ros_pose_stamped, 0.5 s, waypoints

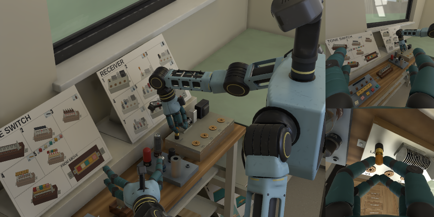R 538 -302 104, -33 -10 -94, 27 -96 1, 9, tips 18 -13 131, 19 12 131, -19 5 128, -19 -6 128. L 361 376 420, 63 -77 -7, -78 -63 -2, 112, tips 19 66 131, 19 -66 131, -19 -66 131, -19 66 131. Base. Camera -176 1293 1241, 38 -77 -52, -90 -43 -2
right_pose: {position: {x: 0.5375, y: -0.3019, z: 0.1036}, orientation: {x: 0.976, y: 0.132, z: -0.174, w: 0.026}}
right_gripper: {position: 0.0087}
right_thumb: {thumb_x: 0.0182, thumb_y: -0.0132, thumb_z: 0.1310}
right_index: {index_x: 0.0186, index_y: 0.0118, index_z: 0.1310}
right_middle: {middle_x: -0.0186, middle_y: 0.0054, middle_z: 0.1279}
right_ring: {ring_x: -0.0186, ring_y: -0.0057, ring_z: 0.1276}
left_pose: {position: {x: 0.3614, y: 0.3759, z: 0.4201}, orientation: {x: 0.657, y: -0.323, z: 0.619, w: 0.286}}
left_gripper: {position: 0.1117}
left_thumb: {thumb_x: 0.0186, thumb_y: 0.0661, thumb_z: 0.1310}
left_index: {index_x: 0.0186, index_y: -0.0661, index_z: 0.1310}
left_middle: {middle_x: -0.0186, middle_y: -0.0661, middle_z: 0.1310}
left_ring: {ring_x: -0.0186, ring_y: 0.0662, ring_z: 0.1310}
base: {forward: 0.0000, left: 0.0000, turn_left: 0.000}

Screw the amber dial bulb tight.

right_pose: {position: {x: 0.5428, y: -0.3090, z: 0.1047}, orientation: {x: 0.895, y: 0.410, z: -0.157, w: 0.074}}
right_gripper: {position: 0.0242}
right_thumb: {thumb_x: 0.0182, thumb_y: -0.0212, thumb_z: 0.1303}
right_index: {index_x: 0.0186, index_y: 0.0193, index_z: 0.1312}
right_middle: {middle_x: -0.0186, middle_y: 0.0171, middle_z: 0.1301}
right_ring: {ring_x: -0.0186, ring_y: -0.0174, ring_z: 0.1299}
left_pose: {position: {x: 0.3615, y: 0.3758, z: 0.4201}, orientation: {x: 0.656, y: -0.323, z: 0.619, w: 0.286}}
base: {forward: 0.0000, left: 0.0001, turn_left: 0.000}
